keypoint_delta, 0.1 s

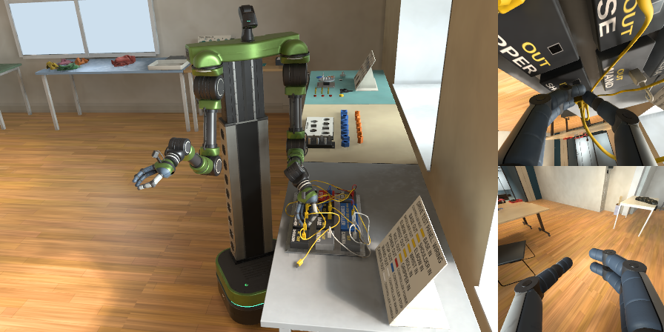R -476 799 1557, -82 34 -46, -51 -8 85, 25, tips 0 -21 146, 12 20 147, -12 20 147. L 186 1074 1646, -12 83 -55, 83 -23 -51, 2, tips 0 10 145, 12 -2 143, -12 -15 147. Base. Camera 1147, -2 43 90, 100 6 0

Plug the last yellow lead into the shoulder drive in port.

R500500500 L498504496497501502504499498t500490496i500500500m500515494 B500500500
